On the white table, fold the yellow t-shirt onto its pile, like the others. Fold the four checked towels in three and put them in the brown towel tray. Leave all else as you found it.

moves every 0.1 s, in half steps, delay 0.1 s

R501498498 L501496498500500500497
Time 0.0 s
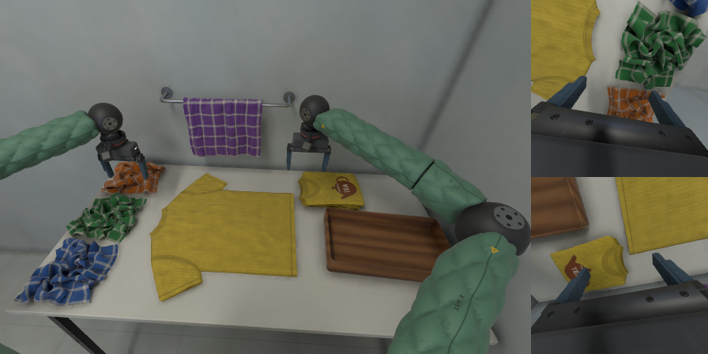C540 R539640437500600500400500506110e616601337 L388646431500600500400500506110e299605341

R501498498500504500500 L507498499502500501500
R500500500500508500494 L518502499504500500493
R499502502500514500500 L531506499509500500500
R497506501500520500494 L541510501512500499492
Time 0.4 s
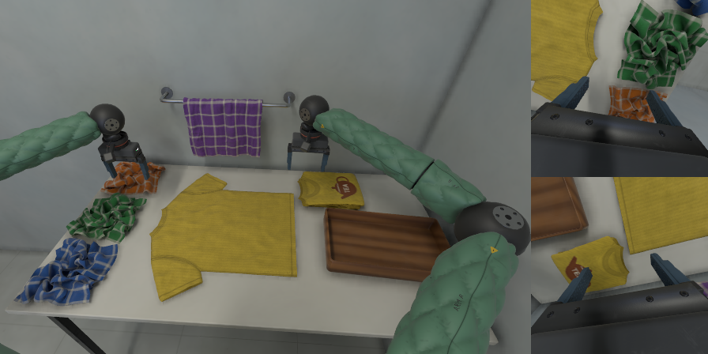C540 R539641438500600500400500510104e616601338 L390646431500600502400500506102e299606342

R497508503500526500500 L552514506515500500500
R496510505500532500494 L559518509518500499493
R495514506500534500500 L565520511521500498500e526506529
R493516506502536501494 L564518513521500498492e528504530
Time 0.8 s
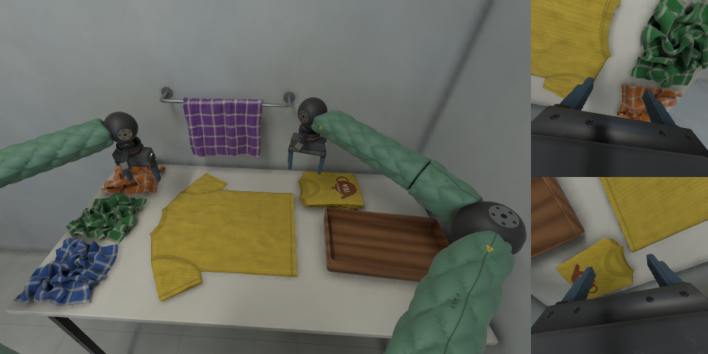C540 R538643439500600500405500531092e615602339 L402650432501599514400500506087e302607345

R494514504502534501500 L560516513520500500500e533508534
R494516504500534500494 L558518517521500498493e533514534
R493518506500534500500 L555520520521500498500e530512531
R490520507500536500494 L550522520521500498492
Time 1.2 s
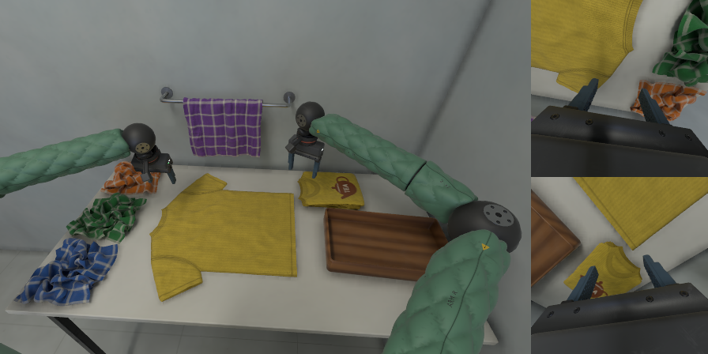C540 R537647441500600500416500554080e614603340 L415655436501596528400500506072e307607350

R493520506500534500500 L547520521521500498500
R493520506500536500493 L547520523521500498493
R493520506500536500500 L542520523520500500500
R490522507500534500492 L541522525518500499494
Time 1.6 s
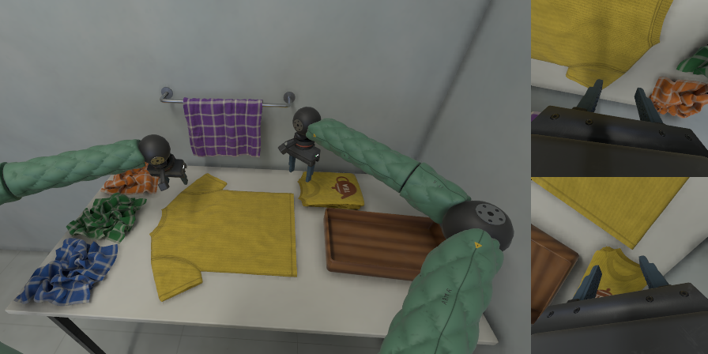C540 R535652442500600500433500574067e612604342 L425660441502591542400500505057e312610355

R490522507502534501500e480506520 L537520530518500499500
R490524509503536499493e480508520 L537520534516500498494e537516530
R488526508501536498500e479514521 L537522536516500498500e541518531
R488528508500534500492e479518521 L533522539515500500494e539520531
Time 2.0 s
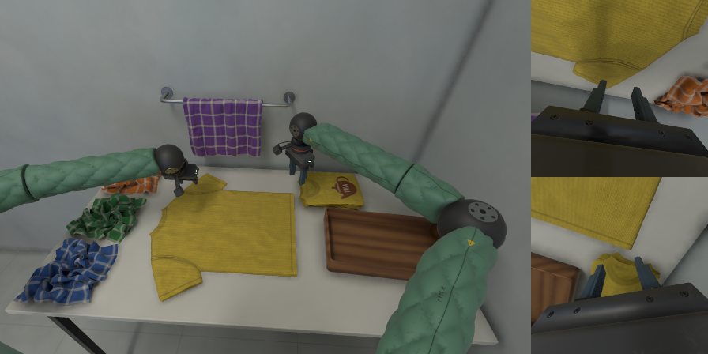C540 R533658445500600500454500589052e611605343 L433665448503585552400500505045e319612360

R488530508500534500500 L531524542515500500500e541526531
R490532507500534500494 L526520545514500498497e538526528
R491534505500534500500 L521520547513500499500e533522524
R492536503502534501496 L516522553512502499500
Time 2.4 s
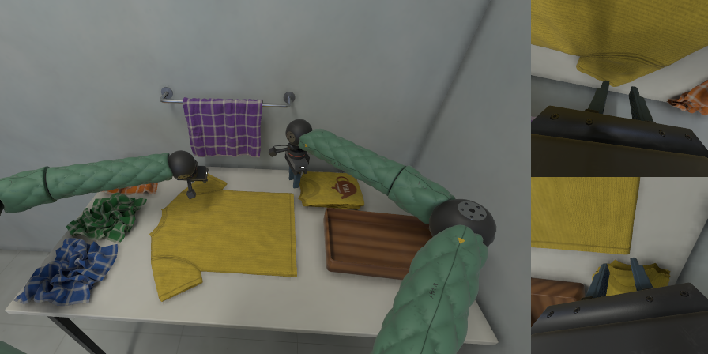C540 R531665447500600500479501598038e609607346 L440670458503579561400500505036e325616365

R492540503502532501500 L513522559507502499500
R495536502500526500500 L507520558
R496534500500520500500 L507516549
R498524499500514500500 L503512538e529510518
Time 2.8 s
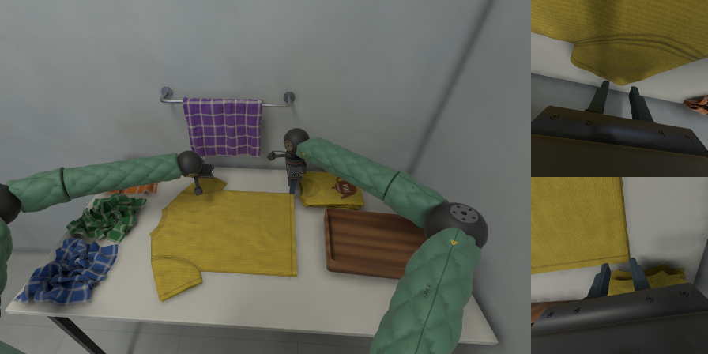C540 R530674447500600500500500600034e608611347 L443676470504577564400500506036e331620369

R499512497500508500500 L501504522e526508516
R499502497500504500497
hold
hold
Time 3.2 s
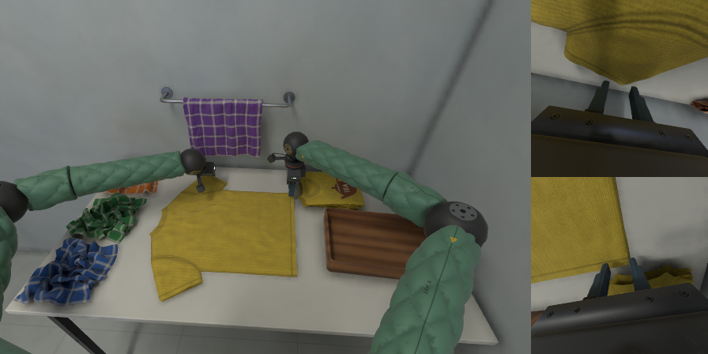C540 R530677448500600500506500600034e608611348 L443677474504577564400500506036e334620371

hold
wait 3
L498496499
R499494497 L499494497
R497494497 L497494497
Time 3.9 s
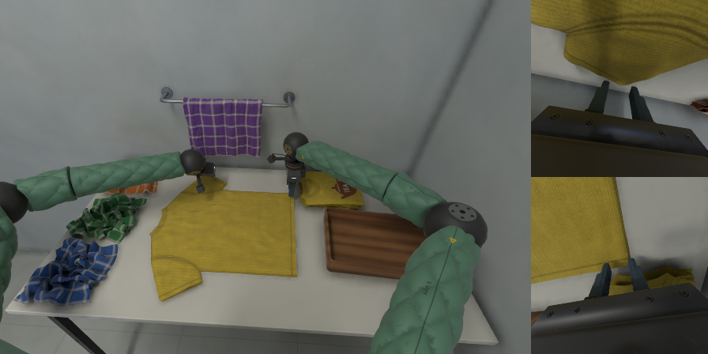C540 R530677448500600500506500600031e608611348 L443677474504577564400500506036e334620371

R497494497 L497494497
hold
R499496497
hold
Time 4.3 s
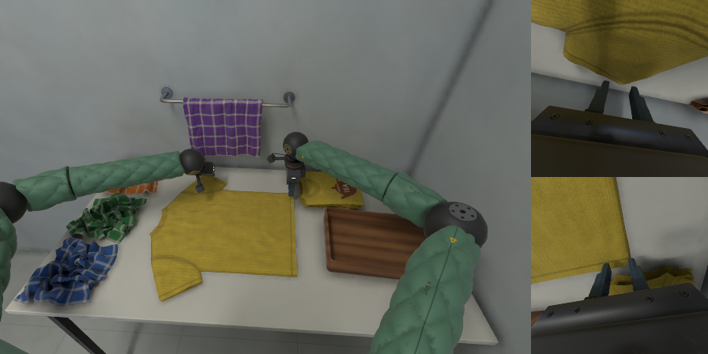C540 R530677447500600500506500600031e608611347 L443677474504577564400500506036e334620371

R499500497 L500500500
R501504498 L500504504
R501512498 L500508511
R500516500503500499500 L500512515502498501500
R500518500 L502512516
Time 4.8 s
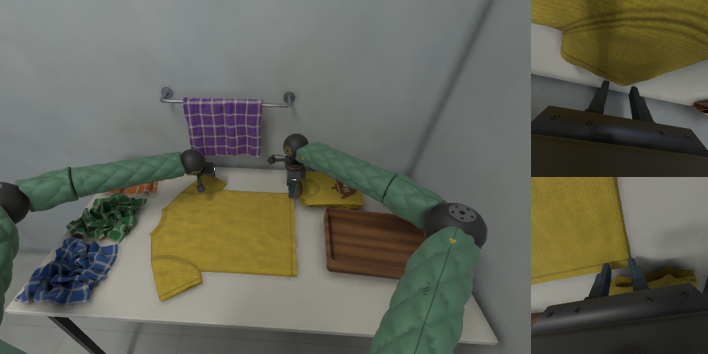C540 R530679447500600500506500600031e608612347 L443679476504577564400500506036e335621371

R500514500 L502510514
R501510498 L500504509
L499500502
hold
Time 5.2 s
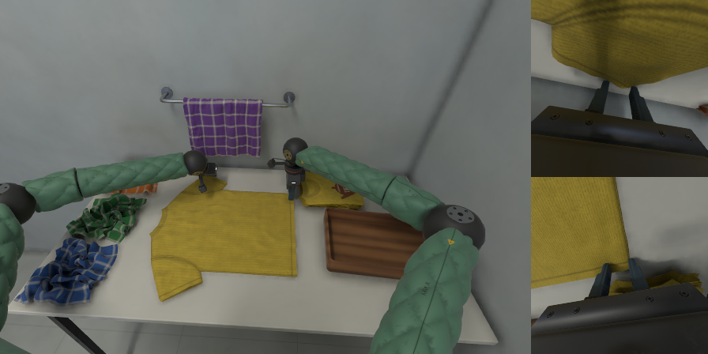C540 R530683448500600501506499600031e608614348 L443681479503576565400500505036e337623373

hold
L499500497
R499500497 L501502498
R499504497 L500502500
R498504499 L499502497
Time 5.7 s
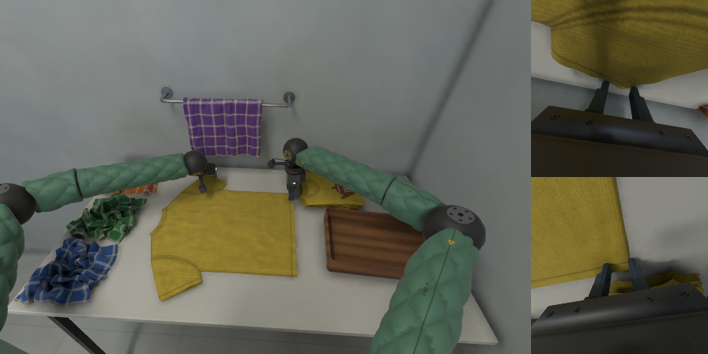C540 R530683448500600501506499600031e608614347 L444681479503576565400500505036e337623373

R498502499 L499504497
R499502497 L499504497
R499504497 L499504497
L498506499
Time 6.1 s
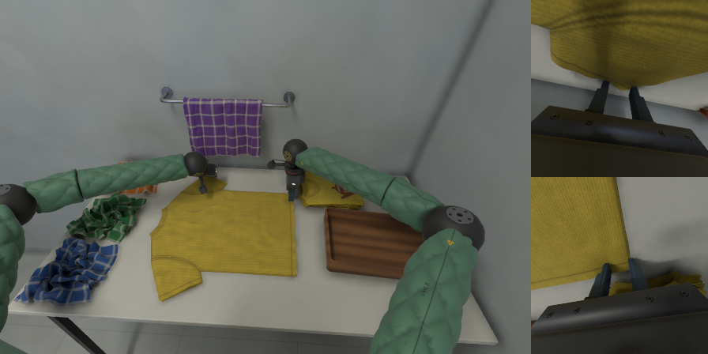C540 R530684448500600501506499600031e608614348 L444682479503576565400500505036e337624373

hold
L498504499
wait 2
R499502497500500500496 L498504499499500502495
R500502496
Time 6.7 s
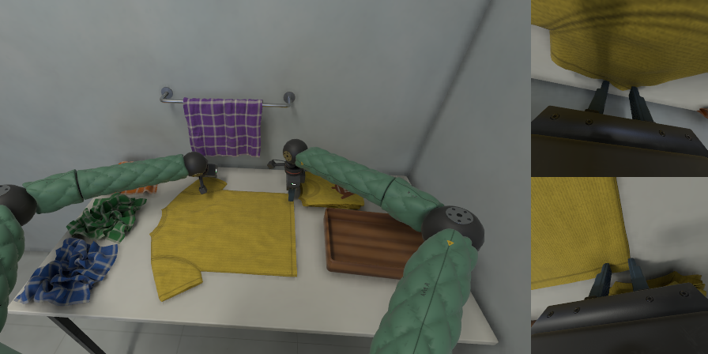C540 R530684448500600500506500600031e608614348 L444682479504576565400500505036e337624373

R500502496500500500492 L498504499499500502490
R499502493 L498502499
R499502493502500501495 L498502499498500499494
R499502493
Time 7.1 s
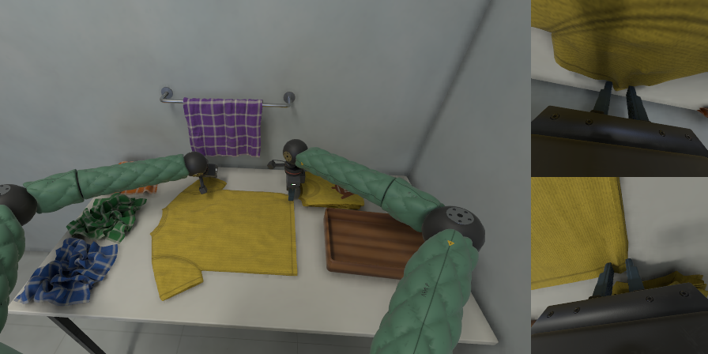C540 R530684447500600500506500600018e608614348 L444682479503576565400500505021e337624373

R499502493500500500496 L496504498499500502495
R499502493
R499502493500500500496 L499502497500500500494
R499504493
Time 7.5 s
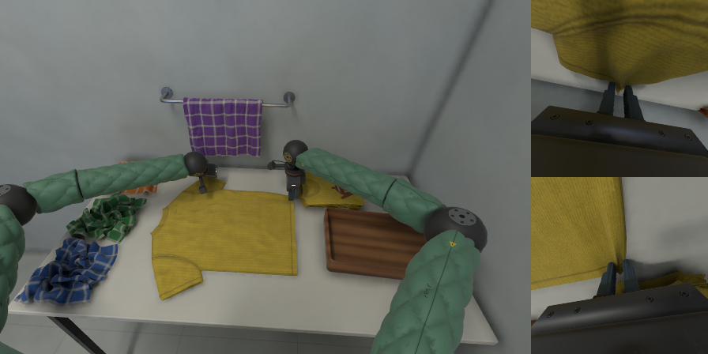C540 R530684446500600500506500600010e608615347 L444682479503576565400500506010e337624373

R499502493500500500497 L498504499499500502497
R499502493
L496504498500500500495
R499504493 L496502498
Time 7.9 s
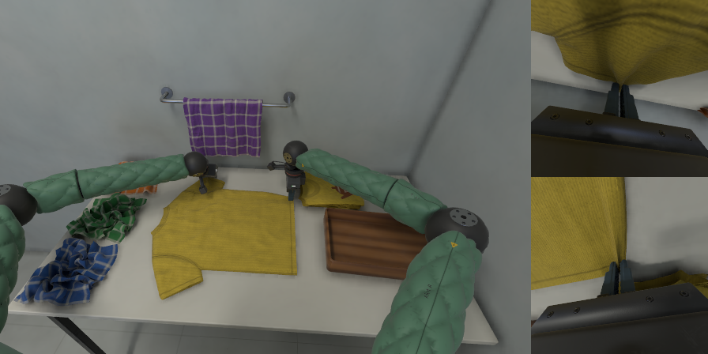C540 R530684445500600500506499600006e609615347 L444682479503576565400500506003e337624373

hold
R500502496 L498504499
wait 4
R500500496502500501500 L497494497
R500498496504500500500 L498484495
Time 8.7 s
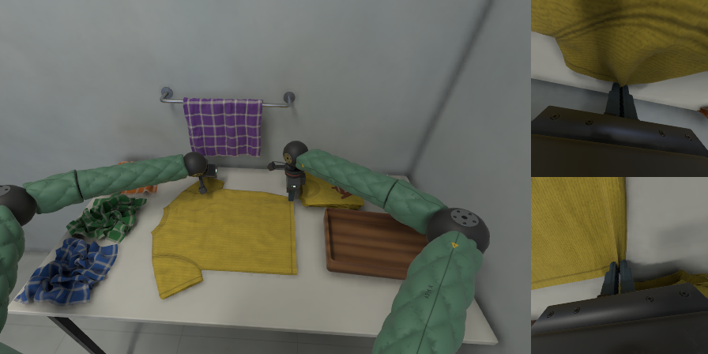C540 R530684445500600501506499600006e609615346 L444682479504576565400500506003e337624373

R500494496506500501500 L499472493
R498488495507500499500 L499460487
R499484493509500500500 L498452479
R498480490511500500500 L496446474e500480500
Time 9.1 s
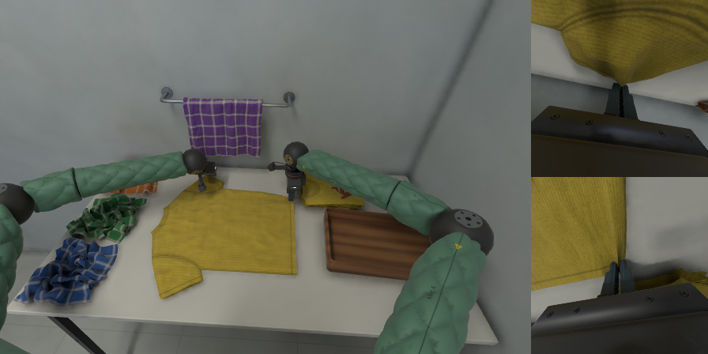C540 R530683444500600504506496600006e611614345 L444678477504576565400500506003e336622372

R500480491513500499500 L496444470e494474495
R500482491513500499500e503502497 L495446467
R500486489512500499500 L497456462
R498480490511500500500 L498454460502500501500
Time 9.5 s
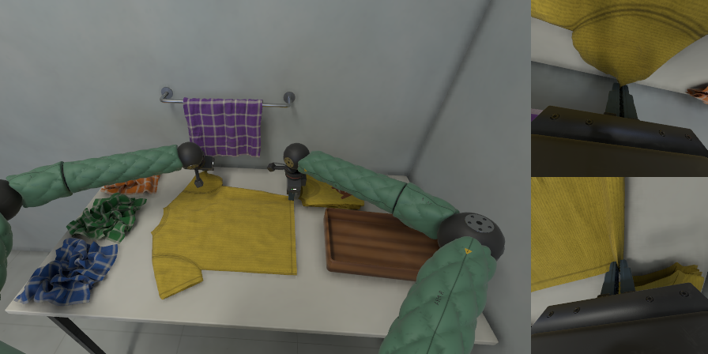C540 R530680442501599513506487599006e614613341 L443667471503576565400500506003e333616370

R497490488509500500500 L496466455
R498488486509500500500 L496466450
R499488487511502500500 L497470448
R498488484511500500500 L498472446503500499500
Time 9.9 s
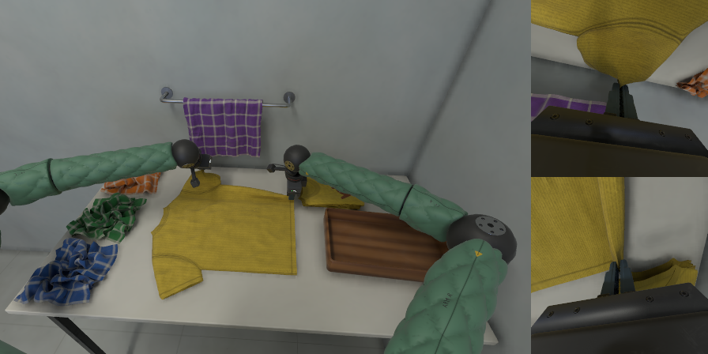C540 R530677440501598520506480598005e617612338 L442659462503575566400499506003e328612367

R498490484512500499500 L497476444
R498492484512500499500 L497480444
R497492483511500500500 L495484443e489492491
R498492484509500500500 L497486444
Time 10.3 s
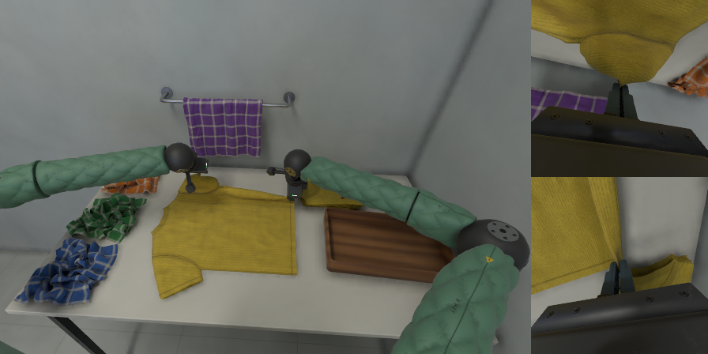C540 R530676437501596529506471596005e621612335 L442654450504575567400500506003e324611364

R499494482510500498500 L497492442502500501500
R499496482512500499500 L496498439
R497498481512500499500 L496504441
R497498481511500500500 L497506444e490504493
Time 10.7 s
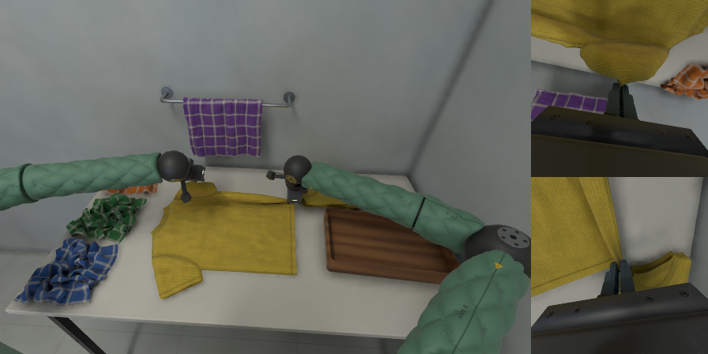C540 R530675434502593536506464593005e623612331 L441653438503574567400499506003e320610361

R497500481511500500500 L497512444501500498500
R499500482513500499500 L496514441503500499500
R498502484513500499500e505502494 L497520444
R498502484512500499500e504502495 L498524446
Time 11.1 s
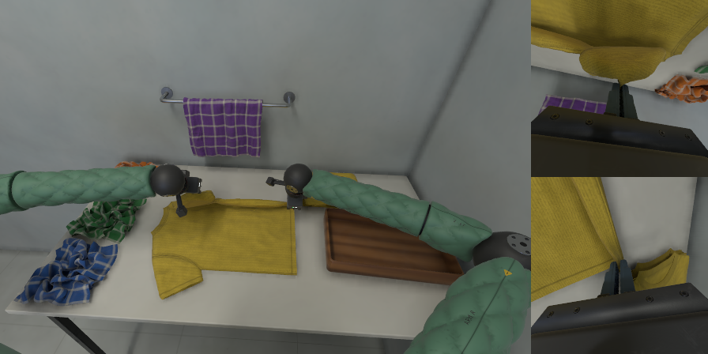C540 R529675430502590544505456590005e626613328 L440655426504573568400500506003e316611358

R498502484512500499500 L498528451
R499506487512500499500 L496532455502500501500
R499508487513500499500 L496540459
R499508488513500499500 L498544466e497526501
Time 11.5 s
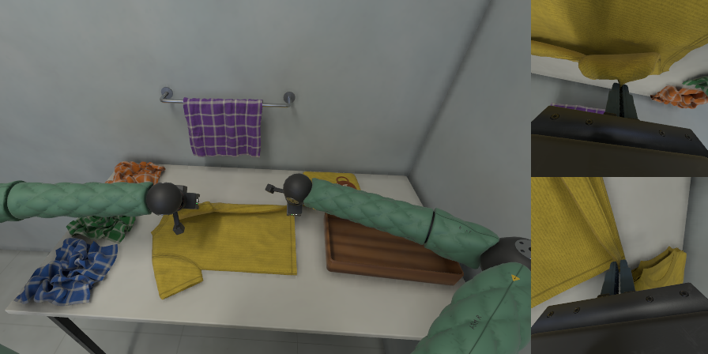C540 R529677427503586552505448585005e629614325 L440662416503573569400499506003e314614357

R498508490513500499500 L498548471501500498500e502526501
R499508493513500499500 L498550475503500499500e501528503
R499508493511500500500 L497546481
R497502497509500500500 L499534488
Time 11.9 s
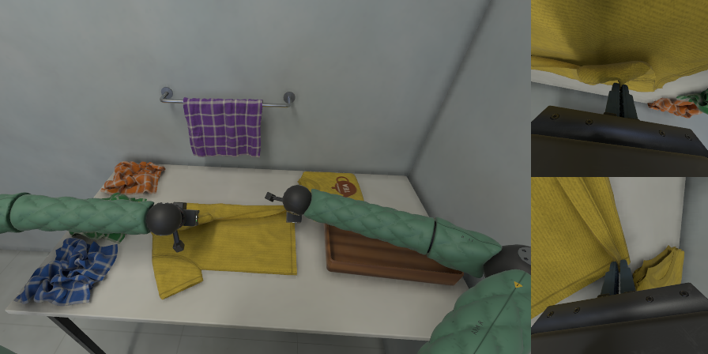C540 R529680426504580560505440580005e630617323 L439673410504572569400500506003e313619357

R498508495507500499500 L500532491
R499502497 L500518496
L499510497
R498498499502500501500
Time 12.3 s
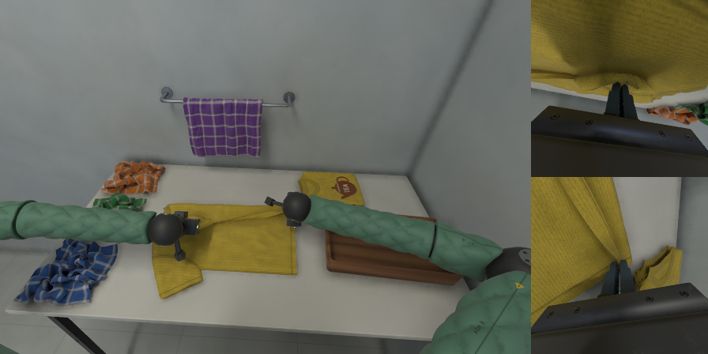C540 R529681425504577564505436577005e631618322 L440679408504572570400500506003e313623357

R498496499
hold
hold
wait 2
L498490499
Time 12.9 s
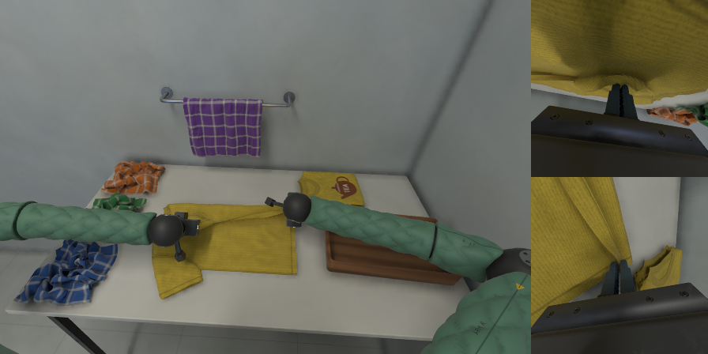C540 R529681425503577564505436576005e631618322 L439680408504572570400500506003e313624357

L499484502502500501500
L500476504
L499470508
L499464513501500498500
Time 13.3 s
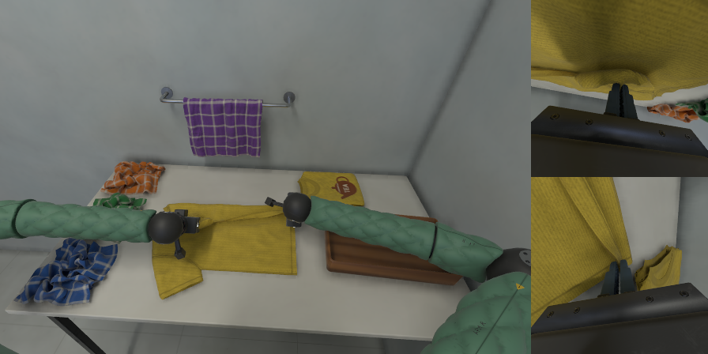C540 R529681425503577564505436576005e631618322 L440677409503571570400499506003e313623357

L501464518
L501466527503500499500e506484505
L501470533
L500476535
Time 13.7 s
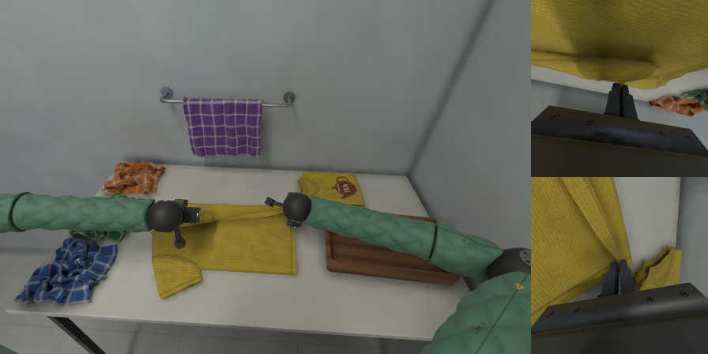C540 R529681425503577564505436576005e631618322 L440670414504570571400500506003e313619357

L500484535
L498500523
L499520506
L498532495e503516503
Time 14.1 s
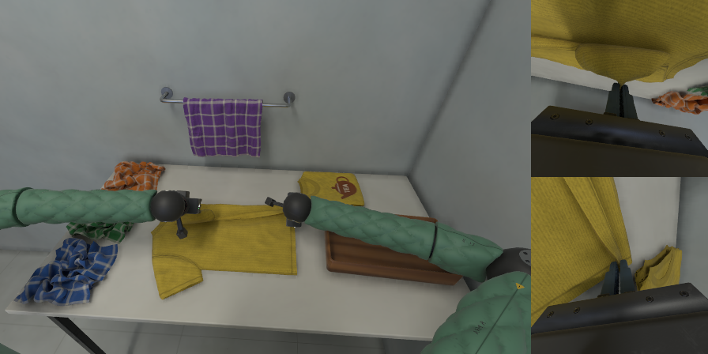C540 R529681425503577564505436576005e631618322 L440669420504570571400500506003e314618358

L499536488
L498532486
L498528486
L499520487
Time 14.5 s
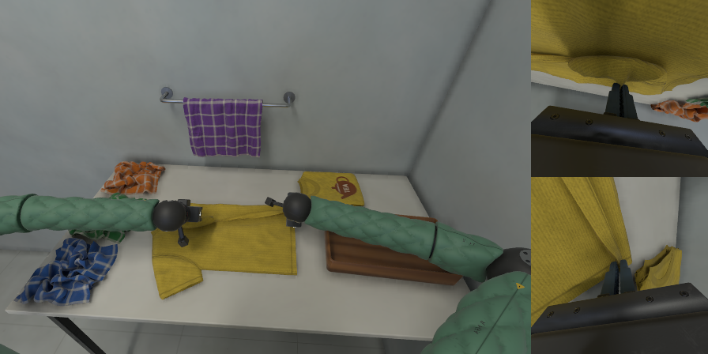C540 R529681425503577564505436576005e631618322 L440676418504570571400500506003e314622358

L499514488
hold
hold
hold
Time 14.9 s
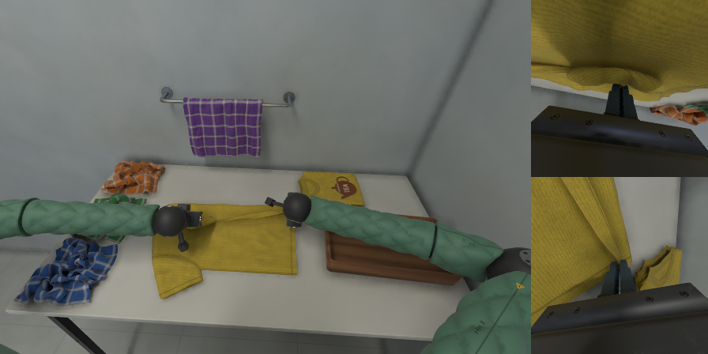C540 R529681425503577564505436576005e631618322 L440679417504570571400500506003e314624358

hold
L499486502
L499472506
L500460515e506480507
L501450522e510474507
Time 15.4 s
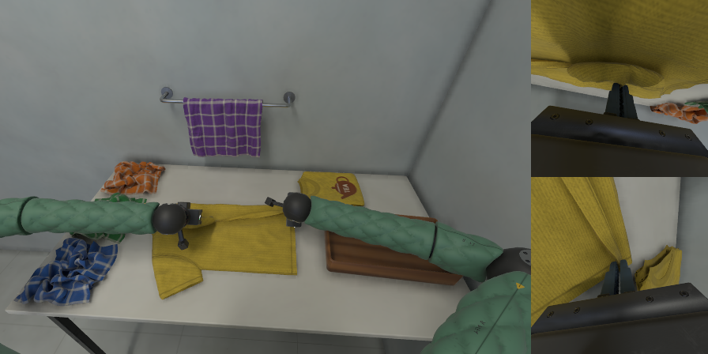C540 R529681425503577564505436576005e631618322 L440677418504570571400500506003e314623358

L501442533e512472508
L501444542498500499500e511476509
L501446551e515478511
L502452555
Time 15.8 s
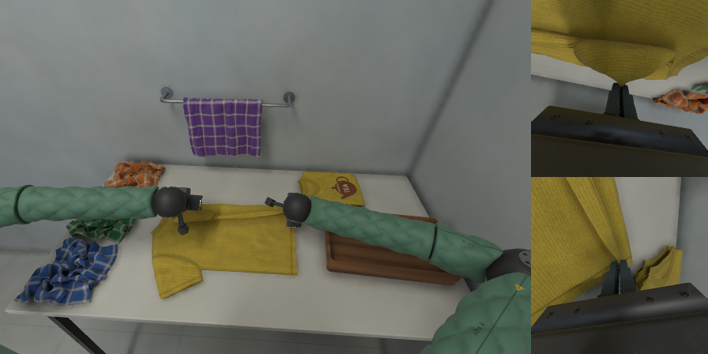C540 R529681425503577564505436576005e631618322 L440666425504571570400500506003e315616359

L502466560
L501466566
L501480566e527496519
L503492567e529496519
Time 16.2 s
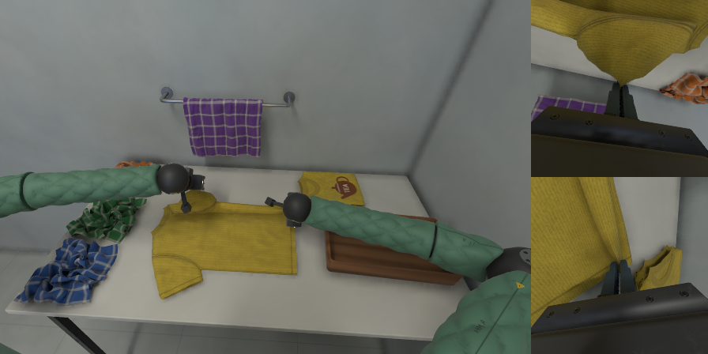C540 R529681425503577564505436576005e631617322 L441658438504571570400500506003e319613361

L502502564
L500508555
L499512541
L499512526
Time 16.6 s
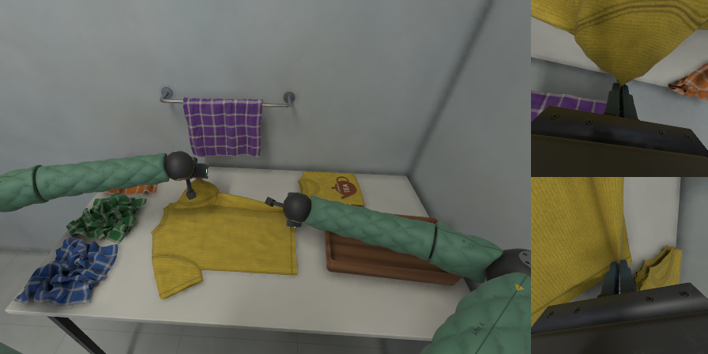C540 R529681425503577564505436576005e631618322 L442658452504571570400500506003e323613364

L497504503
L498496479
L496492459
L496494450e490498493
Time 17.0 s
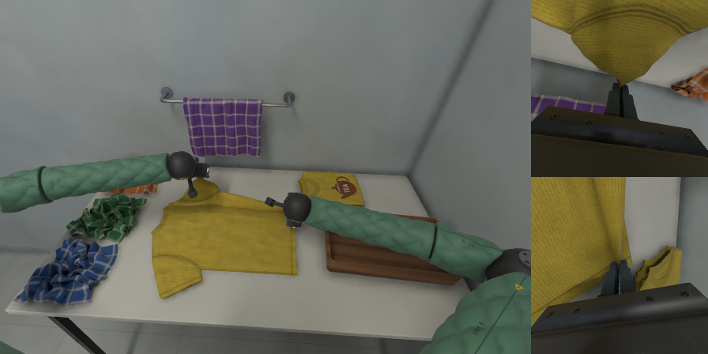C540 R529681425503577564505436576005e631618322 L442660454504571570400500506003e324614365

L496498439e488500492
L497500433e486502492
Re494508508 L494510434e487510490
L495524437e491516491
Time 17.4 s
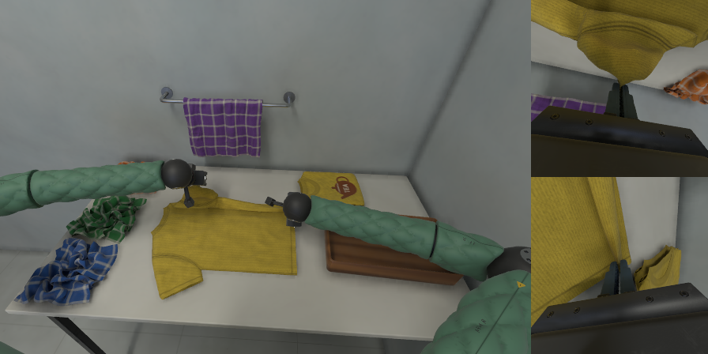C540 R529680425503576564505436576005e631616322 L442660442504571571400500506003e320613362

L496530439
L497528444
L496538446
L496542450
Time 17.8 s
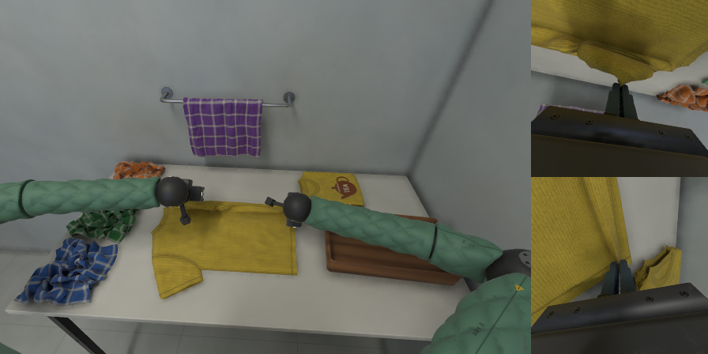C540 R529681425503577564505436576005e631618322 L441666429504571571400500506003e316617359

L497542457e500526500
L499538462e499518502
L498530471
L498524479
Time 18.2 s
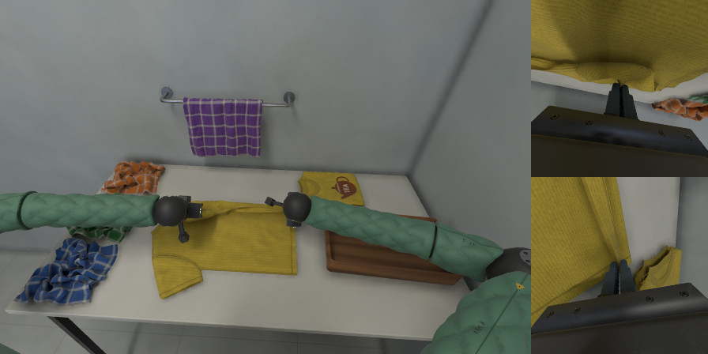C540 R529680425503577564505436576005e631617322 L440675420504571570400500506003e315621358

L498510490
hold
hold
hold
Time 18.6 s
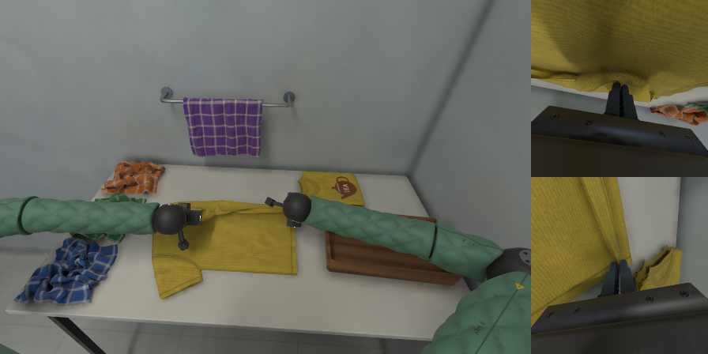C540 R529681425503577564505436576005e631618322 L440678417504571570400500506003e314623358

hold
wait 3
Re491486511
Re487464514
Re485450515
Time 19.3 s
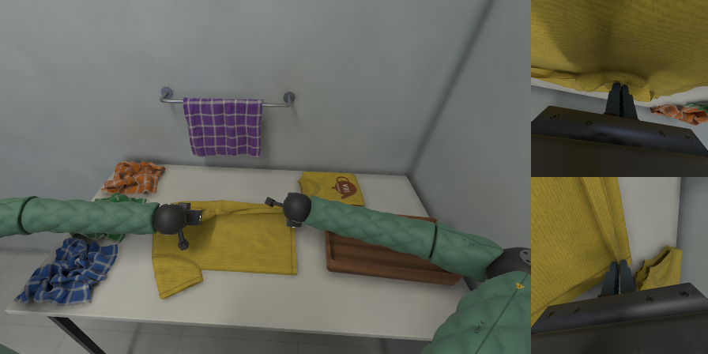C540 R529681425503577564505436576005e631616322 L440678417504571570400500506003e314623358

Re485448513
Re483448514
Re480446515
Re477446516
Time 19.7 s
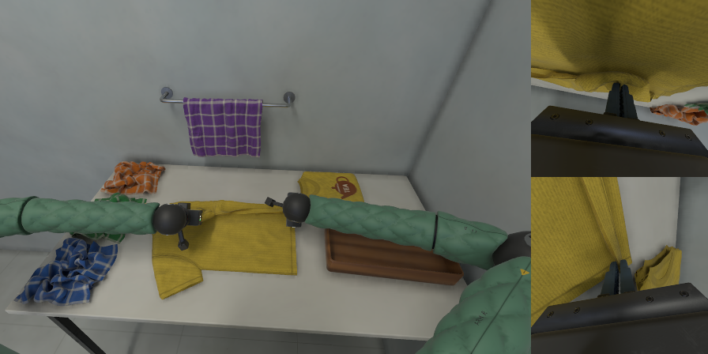C540 R529681425503576564505435576005e629605323 L440678417504571570400500506003e314623358

Re472444518
Re470440517
Re468440518
Re466442518
